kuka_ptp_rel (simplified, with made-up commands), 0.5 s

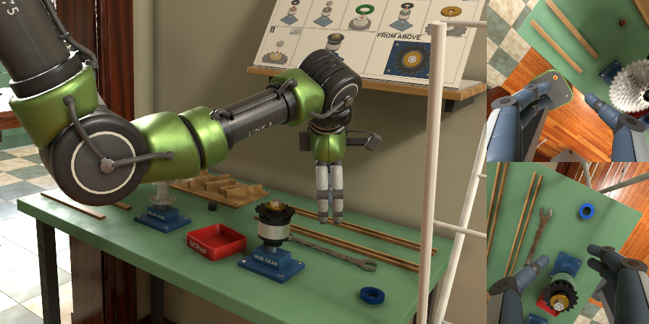R joints 5 18 90 29 -76 127, 647 -226 134, 12 -5 -99, -69 -72 -5, 57, tips 0 -37 145, 12 37 147, -12 37 147. L joints 16 -15 140 30 -96 141, 374 250 196, 0 0 -100, 83 -56 0, 50, tips 0 34 145, 12 -33 147, -12 -33 146. Torso joints 733. Base. Camera 50 -757 435, 58 76 -28, 80 -60 5

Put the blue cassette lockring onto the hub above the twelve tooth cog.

R: PTP_REL {A1 7.58, A2 8.94, A3 -22.96, A4 6.49, A5 1.33, A6 -13.43}
R: GRIP(56.1)
R: SET_thumb({thumb_x 0.0, thumb_y -6.9, thumb_z 0.7})
R: SET_index({index_x 0.0, index_y 3.1, index_z 0.5})
R: SET_middle({middle_x 0.0, middle_y 3.1, middle_z 0.5})
L: PTP_REL {A1 0.20, A2 -0.08, A3 0.10, A4 0.11, A5 -0.08, A6 -0.14}
L: GRIP(51.0)
